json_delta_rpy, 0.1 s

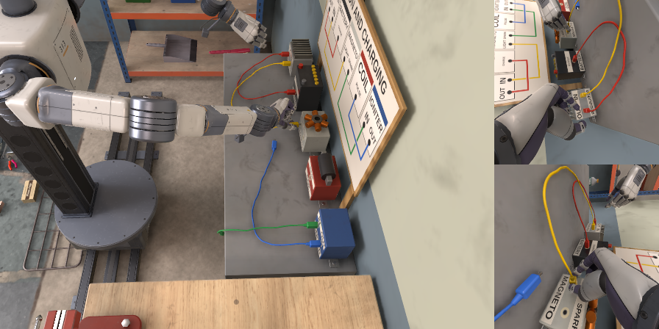R 767 -77 850, 74 4 -68, -6 100 0, 4, tips 13 32 125, 18 55 126, 7 45 63, -10 43 56, -22 42 51. L 687 280 901, 65 36 -67, -49 87 0, 14, tips 16 -27 124, 15 -67 126, 6 -44 74, -10 -40 66, -21 -39 60. Base. Camera 547 -862 1741, 6 57 -82, 100 -5 4

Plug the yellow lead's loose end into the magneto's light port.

{"right": {"position": {"x": 1.7, "y": -0.4, "z": -0.6}, "grip": 0.00, "thumb": {"thumb_x": 0.3, "thumb_y": 1.1, "thumb_z": -1.0}, "index": {"index_x": 0.3, "index_y": -0.4, "index_z": -1.0}}}
